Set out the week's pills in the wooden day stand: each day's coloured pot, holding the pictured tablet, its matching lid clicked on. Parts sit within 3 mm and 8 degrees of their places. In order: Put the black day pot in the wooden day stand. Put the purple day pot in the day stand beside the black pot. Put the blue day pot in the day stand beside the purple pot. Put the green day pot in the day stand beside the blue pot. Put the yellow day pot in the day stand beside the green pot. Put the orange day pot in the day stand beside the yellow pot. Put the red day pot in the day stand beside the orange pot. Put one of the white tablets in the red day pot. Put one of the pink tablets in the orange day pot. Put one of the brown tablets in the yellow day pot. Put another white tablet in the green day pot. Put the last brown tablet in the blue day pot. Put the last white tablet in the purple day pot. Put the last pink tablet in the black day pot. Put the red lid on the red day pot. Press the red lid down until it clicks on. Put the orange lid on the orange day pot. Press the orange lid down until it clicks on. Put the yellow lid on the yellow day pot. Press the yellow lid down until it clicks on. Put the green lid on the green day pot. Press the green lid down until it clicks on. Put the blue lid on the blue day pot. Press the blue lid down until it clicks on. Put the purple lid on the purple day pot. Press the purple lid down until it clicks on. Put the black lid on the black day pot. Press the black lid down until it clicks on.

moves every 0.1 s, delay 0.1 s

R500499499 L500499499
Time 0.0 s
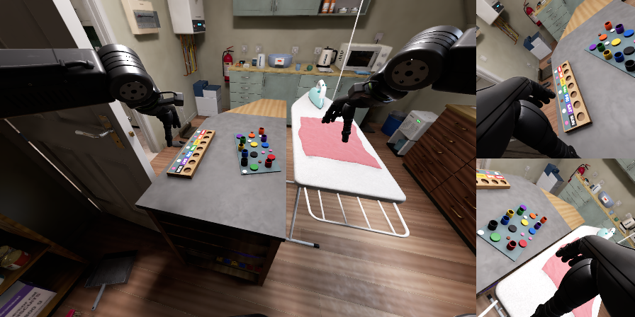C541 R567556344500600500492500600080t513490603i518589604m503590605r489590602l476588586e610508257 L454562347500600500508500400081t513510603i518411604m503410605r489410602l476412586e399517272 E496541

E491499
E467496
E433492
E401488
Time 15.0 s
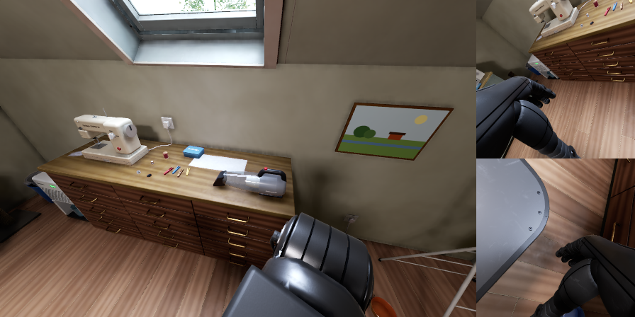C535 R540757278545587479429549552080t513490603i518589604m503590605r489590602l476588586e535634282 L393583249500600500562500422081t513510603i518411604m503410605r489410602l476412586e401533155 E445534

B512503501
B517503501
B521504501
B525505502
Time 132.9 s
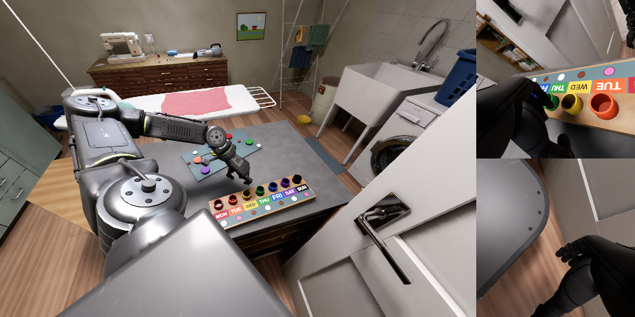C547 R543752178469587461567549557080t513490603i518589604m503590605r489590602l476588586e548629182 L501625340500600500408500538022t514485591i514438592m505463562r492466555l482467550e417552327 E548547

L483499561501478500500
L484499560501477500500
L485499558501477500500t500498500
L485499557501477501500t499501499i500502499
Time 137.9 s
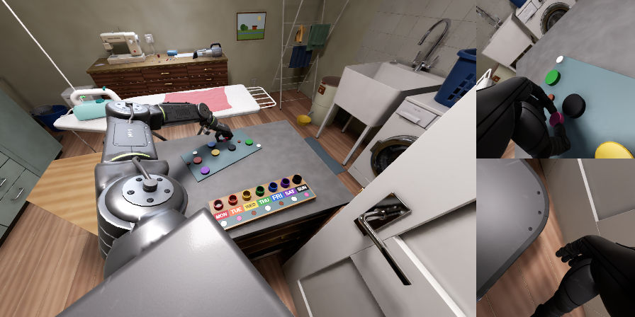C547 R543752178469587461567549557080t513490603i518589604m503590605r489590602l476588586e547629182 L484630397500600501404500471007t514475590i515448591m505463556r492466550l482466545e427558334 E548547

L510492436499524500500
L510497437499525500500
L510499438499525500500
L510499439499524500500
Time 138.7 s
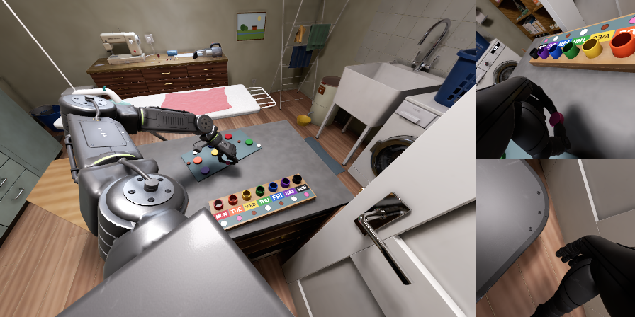C547 R543752178469587461567549557080t513490603i518589604m503590605r489590602l476588586e548629182 L491628355500600501404499527008t514475590i515448591m505463556r491465550l482466545e416551325 E548547

L510499434498523500500
L510499434499522500500
L510500439499519500500
L508500448499515500500
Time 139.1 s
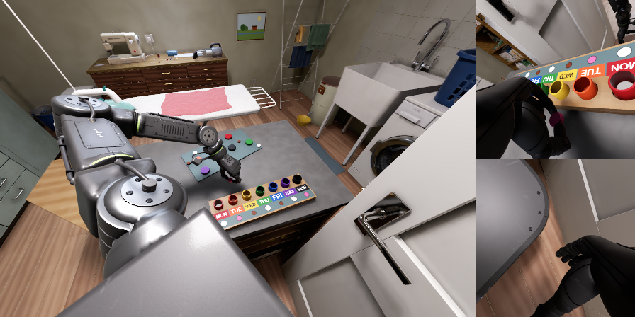C547 R543752178469587461567549557080t513490603i518589604m503590605r489590602l476588586e547629182 L494628333500600501414499551008t514475590i515448591m505463556r491465550l482466545e415551324 E548547

L506499461499510500500
L504499474499506500500
L503500485
hold
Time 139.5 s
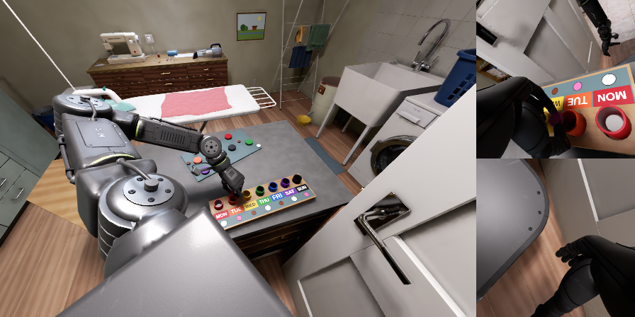C547 R543752178469587461567549557080t513490603i518589604m503590605r489590602l476588586e547629182 L496628323500600500419500559008t514475590i515448591m505463556r491465550l482466545e415551325 E548547

L501500497500501500500
hold
hold
hold
hold
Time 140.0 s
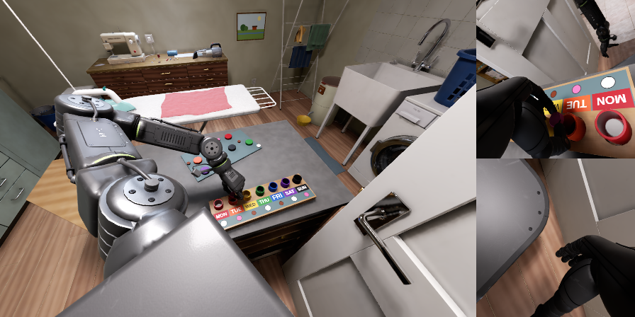C547 R543752178469587461567549557080t513490603i518589604m503590605r489590602l476588586e547629182 L496628323500600500420500560008t514475590i515448591m505463556r491465550l482466545e415551325 E548547

hold
L500500500
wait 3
L500505498
L500510498
L500512498
L500511499
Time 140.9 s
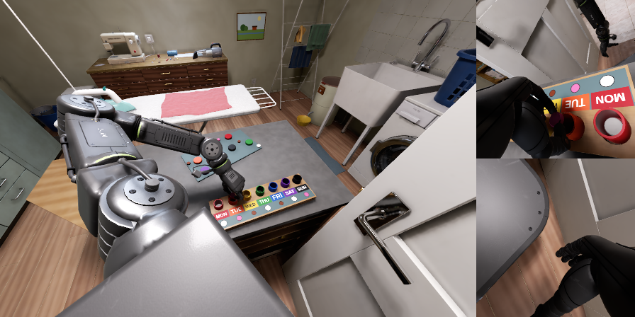C547 R543752178469587461567549557080t513490603i518589604m503590605r489590602l476588586e547629182 L496631322500600500420500560008t514475590i515448591m505463556r491465550l482466545e416552326 E548547

L500508499
L501505499
Lt500499500i500501500
Lt500501500i500499500
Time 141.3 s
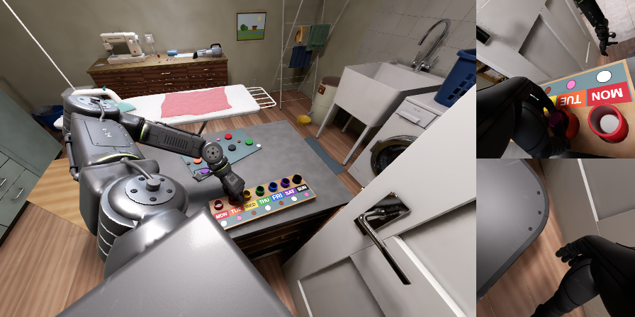C547 R543752178469587461567549557080t513490603i518589604m503590605r489590602l476588586e547629182 L496633322500600500420500560008t514475590i515448591m505463556r491465550l482466545e417552326 E548547

Lt500502500i500499500
Lt500502500i500498500
Lt500503500i500497500
hold
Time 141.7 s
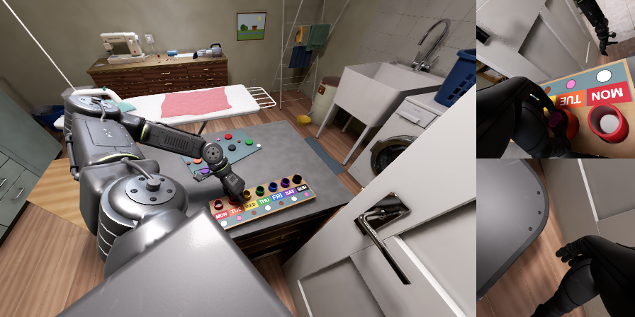C547 R543752178469587461567549557080t513490603i518589604m503590605r489590602l476588586e547629182 L496634322500600500420500560011t514477590i515446592m505463556r491465550l482466545e417552326 E548547

Lt500501500
hold
hold
hold
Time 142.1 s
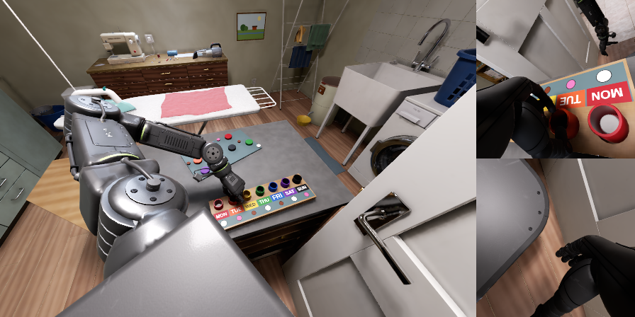C547 R543752178469587461567549557080t513490603i518589604m503590605r489590602l476588586e547629182 L496634322500600500420500560013t514479590i515444591m505463556r491465550l482466545e417552326 E548547

hold
L500496499t499505500i499494500m500500502r500500502l500500501
L502491499t498510500i498488500m500501504r500501502l501501502
L509485500t499509501m500500505r500502503l501501503
L519482500t499506500m500500504r500501503
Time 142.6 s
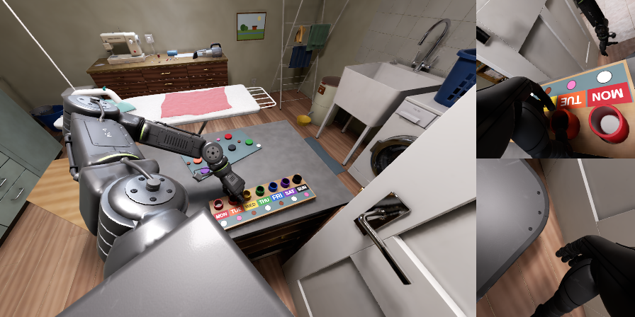C547 R543752178469587461567549557080t513490603i518589604m503590605r489590602l476588586e547629182 L497632322500600500420500560024t513486591i513435592m505463558r491466552l482467547e417552326 E548547

L532484500t500502500m500500503l500501502
L541489500
L543494501r500500501l500500501
L539497501
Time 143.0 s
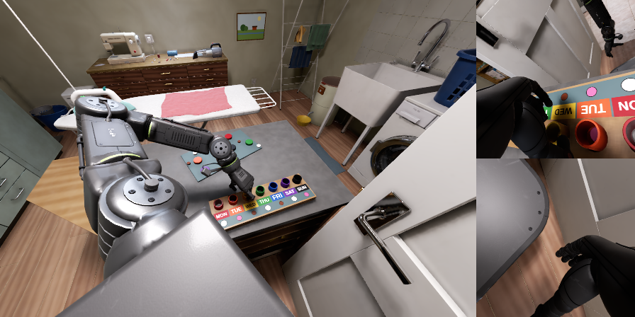C547 R543752178469587461567549557080t513490603i518589604m503590605r489590602l476588586e547629182 L509627323499600500420499560029t513489591i513432591m505463562r491467554l482468549e424557332 E548547

L529498500
L519499499
L510499499
hold
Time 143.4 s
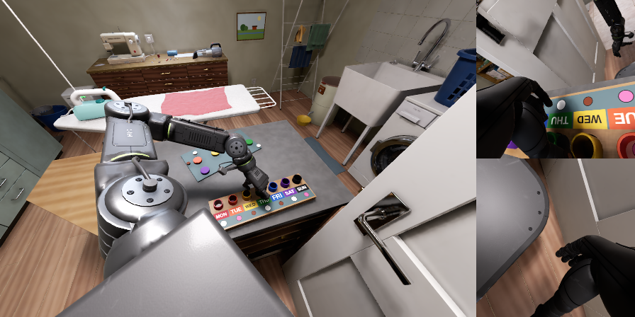C547 R543752178469587461567549557080t513490603i518589604m503590605r489590602l476588586e547629182 L517627323499600500420499560029t513489591i513432591m505463562r491467555l482467550e430560336 E548547

hold
hold
L498497499501500501500t500502501i500498501
L495494499501500502500t500508507i500492508
